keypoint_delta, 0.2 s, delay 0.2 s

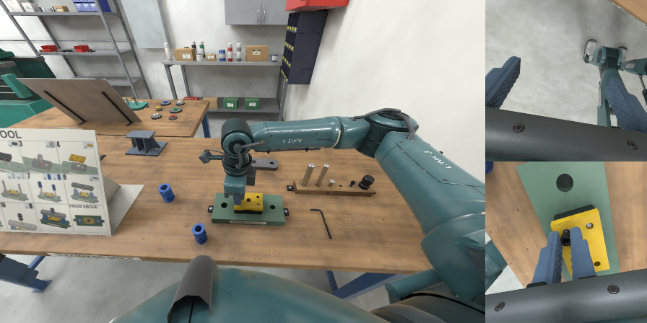R -13 389 281, 0 100 0, 11 0 99, 11. L -433 341 68, 0 100 0, 98 0 22, 97. Base. Head -13 41. Camera 475, 0 66 75, 100 0 0

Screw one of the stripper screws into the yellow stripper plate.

R500508501501499511499499489 B500500500 E500500
